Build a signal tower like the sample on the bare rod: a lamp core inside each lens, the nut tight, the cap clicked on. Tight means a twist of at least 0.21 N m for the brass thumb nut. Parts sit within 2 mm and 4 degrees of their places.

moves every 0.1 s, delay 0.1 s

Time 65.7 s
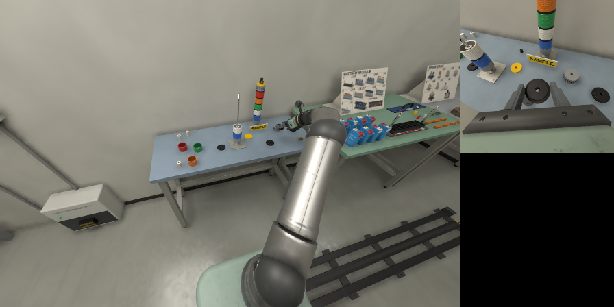C544 R573631450450563559576500565052e565568338

R476466500
R476465500501500501500
R475466499
R474465499501500501500
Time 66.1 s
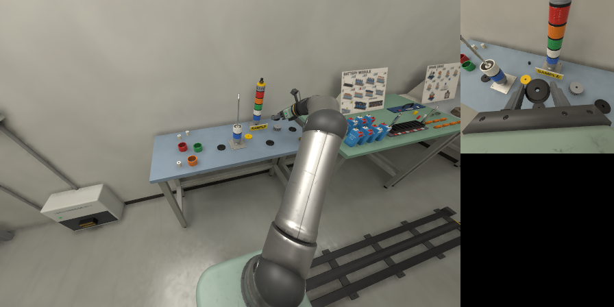C544 R562615450449561560576500565052e559559334

R473466500
R472466500
R472466499
R471465499501500501500
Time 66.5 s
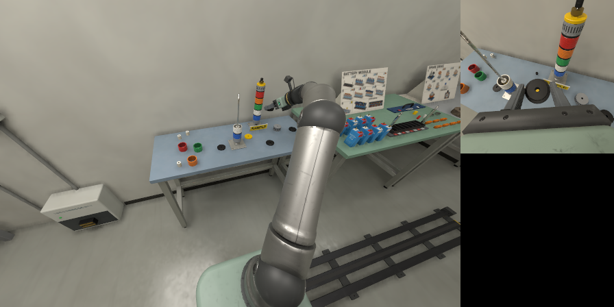C544 R550600450448561561576500565052e552552330

R469465499
R468466499
R467467499
R465468499
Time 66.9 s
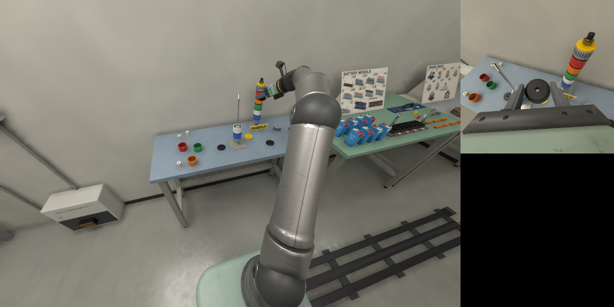C544 R536585449448560561576500565052e544546327

R462469498
R459474496499500499500
R458483495498500498500
R463493494498500498500
